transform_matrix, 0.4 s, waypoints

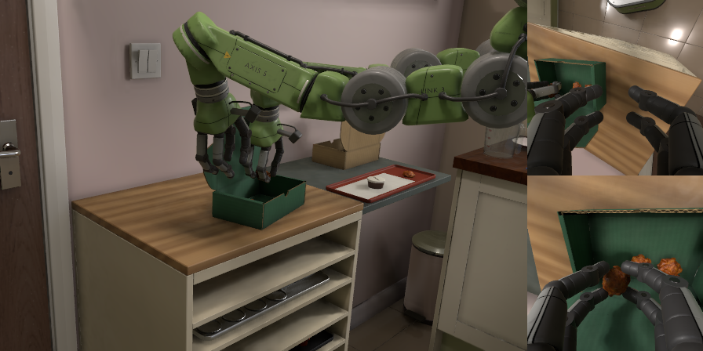R 619 -62 959, 12 -27 -96, 5 96 -26, 13, tips 18 -13 146, 18 15 146, -18 16 146, -18 -16 146. L 583 166 1039, -2 -38 -93, 6 92 -38, 29, tips 18 23 147, 18 -23 146, -18 -22 146, -18 23 146. Base. Camera 73 1050 1327, 42 -86 -29, -89 -45 5
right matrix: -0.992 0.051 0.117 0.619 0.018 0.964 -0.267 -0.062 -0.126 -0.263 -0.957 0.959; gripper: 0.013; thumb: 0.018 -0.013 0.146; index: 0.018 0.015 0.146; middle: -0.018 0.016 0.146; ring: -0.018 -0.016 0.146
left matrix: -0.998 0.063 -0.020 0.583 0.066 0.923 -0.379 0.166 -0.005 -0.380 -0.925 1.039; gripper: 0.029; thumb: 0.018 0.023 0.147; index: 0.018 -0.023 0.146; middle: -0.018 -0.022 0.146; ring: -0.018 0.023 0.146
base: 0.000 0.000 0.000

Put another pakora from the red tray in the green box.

right matrix: -0.991 0.054 0.122 0.630 0.020 0.964 -0.265 -0.076 -0.131 -0.260 -0.957 0.908; gripper: 0.000; thumb: 0.019 -0.007 0.143; index: 0.018 0.005 0.142; middle: -0.018 0.003 0.141; ring: -0.018 -0.004 0.142
left matrix: -0.998 0.063 -0.020 0.583 0.066 0.923 -0.379 0.165 -0.005 -0.379 -0.925 1.039; gripper: 0.030
